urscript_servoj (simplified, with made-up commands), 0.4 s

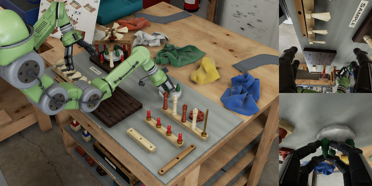R joints -5 22 22 56 135 88 102, 707 -221 916, 46 -28 -84, 53 85 0, 16, tips 19 -16 146, 18 16 146, -18 6 143, -18 -6 143. L joints 10 -17 72 59 151 150 -53, 490 143 1008, 4 -50 -87, 100 9 0, 126, tips 18 74 147, 18 -74 147, -18 -74 147, -18 74 147. Torso joints 774. Base. Camera -177 -999 1885, 51 57 -64, 73 -68 -2
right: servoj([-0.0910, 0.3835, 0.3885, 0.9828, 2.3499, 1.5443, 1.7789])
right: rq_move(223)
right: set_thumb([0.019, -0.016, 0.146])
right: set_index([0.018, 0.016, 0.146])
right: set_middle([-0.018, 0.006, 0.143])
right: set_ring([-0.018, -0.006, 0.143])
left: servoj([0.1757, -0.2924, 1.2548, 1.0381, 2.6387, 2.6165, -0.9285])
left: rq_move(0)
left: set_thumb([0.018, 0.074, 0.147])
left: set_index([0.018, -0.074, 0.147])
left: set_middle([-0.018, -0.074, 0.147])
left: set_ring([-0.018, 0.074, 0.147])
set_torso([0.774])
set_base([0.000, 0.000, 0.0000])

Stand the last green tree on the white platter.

right: servoj([-0.0898, 0.3933, 0.3628, 0.9647, 2.3638, 1.5047, 1.8047])
right: rq_move(253)
right: set_thumb([0.019, -0.002, 0.140])
right: set_index([0.016, -0.004, 0.137])
right: set_middle([-0.018, -0.006, 0.138])
right: set_ring([-0.018, 0.005, 0.138])
left: servoj([0.1747, -0.2860, 1.2514, 1.0337, 2.6394, 2.6151, -0.9268])
set_base([0.000, 0.000, 0.0001])
